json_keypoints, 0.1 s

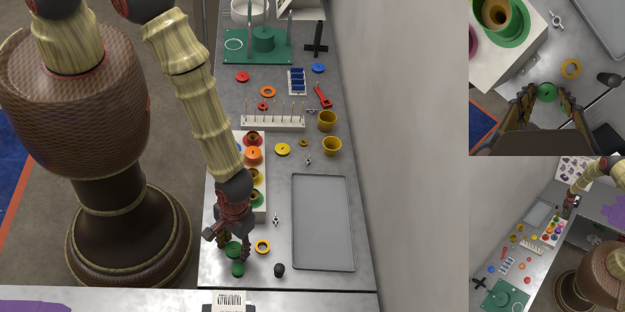R 462 -416 22, -1 0 -100, 74 -67 0, 55. Camera 474 -974 1093, -1 62 -78, 100 1 0
{"arm": {"points": [462.9, -415.6, 141.7, 434.7, -390.7, 21.8, 489.9, -440.8, 21.5]}}

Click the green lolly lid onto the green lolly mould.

{"arm": {"points": [462.8, -415.6, 141.9, 441.1, -396.6, 22.0, 483.3, -434.9, 21.8]}}
